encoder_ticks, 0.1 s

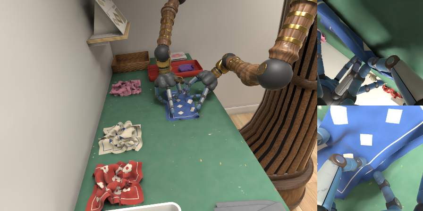R joints 14 75 -121 79 82 -58 70, 633 6 25, -5 0 -100, 100 2 -5, 30, tips 0 -25 179, 146 0 157, 0 25 179, -146 0 157. L joints 44 41 -134 111 -22 -87 99, 516 7 39, 76 1 -64, -64 -1 -76, 0, tips 0 7 176, 146 0 157, 0 -12 174, -146 0 157. Torso joints 477. Base. Camera 706 1048 644, -1 -85 -52, -99 7 -10
2208,2901,671,2950,2982,1383,2845,30,0,-25,179,146,0,157,0,25,179,-146,0,157,2553,2513,528,3315,1803,1057,3170,0,0,7,176,146,0,157,0,-12,174,-146,0,157,477,0,0,2048

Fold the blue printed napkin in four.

2208,2896,670,2946,2978,1386,2844,30,0,-25,179,146,0,157,0,25,179,-146,0,158,2553,2512,529,3314,1803,1057,3170,0,0,1,173,146,0,157,0,-2,168,-146,0,157,477,0,0,2048
